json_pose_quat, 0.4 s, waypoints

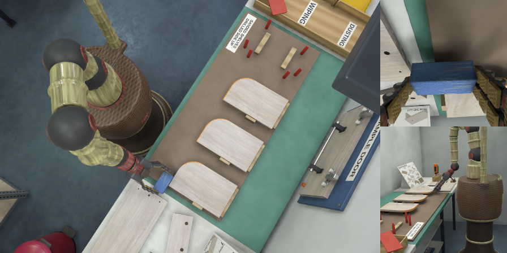R 418 -214 65, 64 -2 -77, 5 100 2, 89. Base. Camera 534 -159 1417, -9 16 -98, 87 49 0
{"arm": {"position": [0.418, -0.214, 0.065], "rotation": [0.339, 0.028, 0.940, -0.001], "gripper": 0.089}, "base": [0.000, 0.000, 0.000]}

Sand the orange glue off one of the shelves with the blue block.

{"arm": {"position": [0.403, -0.188, 0.065], "rotation": [0.336, 0.153, 0.928, -0.053], "gripper": 0.075}}
